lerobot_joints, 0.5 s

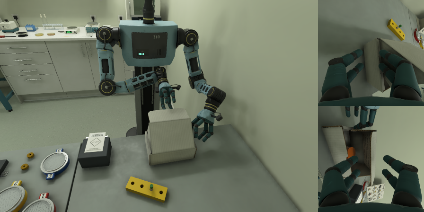R joints 34 7 -86 114 -40 -98 75, 416 67 990, 96 5 -28, 28 2 96, 54, tips 18 -35 131, 19 35 131, -19 35 131, -19 -35 131. L joints 7 16 0 104 44 -73 102, 544 192 890, 54 -48 -69, -6 -84 54, 36, tips 18 26 131, 19 -26 131, -19 -26 131, -19 27 131. Torso joints 731. Base. Camera 1041 -94 1469, -78 14 -60, 15 99 4
{"right_j1.pos": 33.6, "right_j2.pos": 7.3, "right_j3.pos": -86.4, "right_j4.pos": 114.3, "right_j5.pos": -39.5, "right_j6.pos": -98.1, "right_j7.pos": 75.4, "right_grip.pos": 48, "right_thumb_x.pos": 18.4, "right_thumb_y.pos": -35.4, "right_thumb_z.pos": 130.7, "right_index_x.pos": 18.6, "right_index_y.pos": 34.9, "right_index_z.pos": 130.9, "right_middle_x.pos": -18.6, "right_middle_y.pos": 34.9, "right_middle_z.pos": 130.7, "right_ring_x.pos": -18.6, "right_ring_y.pos": -34.5, "right_ring_z.pos": 130.7, "left_j1.pos": 7.5, "left_j2.pos": 16.0, "left_j3.pos": -0.4, "left_j4.pos": 103.7, "left_j5.pos": 44.2, "left_j6.pos": -73.1, "left_j7.pos": 101.7, "left_grip.pos": 32, "left_thumb_x.pos": 18.3, "left_thumb_y.pos": 25.9, "left_thumb_z.pos": 131.1, "left_index_x.pos": 18.6, "left_index_y.pos": -26.2, "left_index_z.pos": 131.0, "left_middle_x.pos": -18.6, "left_middle_y.pos": -25.8, "left_middle_z.pos": 131.1, "left_ring_x.pos": -18.6, "left_ring_y.pos": 27.0, "left_ring_z.pos": 131.4, "t1.pos": 730.6, "forward.pos": 0.0, "left.pos": 0.0, "turn_left.pos": 0.0}

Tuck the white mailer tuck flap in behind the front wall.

{"right_j1.pos": 38.3, "right_j2.pos": -11.3, "right_j3.pos": -57.6, "right_j4.pos": 106.0, "right_j5.pos": -6.6, "right_j6.pos": -113.4, "right_j7.pos": 52.9, "right_grip.pos": 52, "right_thumb_x.pos": 18.4, "right_thumb_y.pos": -36.9, "right_thumb_z.pos": 130.6, "right_index_x.pos": 18.6, "right_index_y.pos": 37.4, "right_index_z.pos": 130.8, "right_middle_x.pos": -18.6, "right_middle_y.pos": 37.5, "right_middle_z.pos": 130.6, "right_ring_x.pos": -18.6, "right_ring_y.pos": -37.1, "right_ring_z.pos": 130.6, "left_j1.pos": 7.4, "left_j2.pos": 16.0, "left_j3.pos": -1.1, "left_j4.pos": 103.1, "left_j5.pos": 43.0, "left_j6.pos": -72.5, "left_j7.pos": 101.4, "left_grip.pos": 32, "left_thumb_x.pos": 18.3, "left_thumb_y.pos": 26.1, "left_thumb_z.pos": 131.2, "left_index_x.pos": 18.6, "left_index_y.pos": -26.3, "left_index_z.pos": 131.6, "left_middle_x.pos": -18.6, "left_middle_y.pos": -25.8, "left_middle_z.pos": 131.5, "left_ring_x.pos": -18.6, "left_ring_y.pos": 12.2, "left_ring_z.pos": 128.4, "t1.pos": 730.4, "forward.pos": -0.1, "left.pos": -0.1, "turn_left.pos": 0.0}
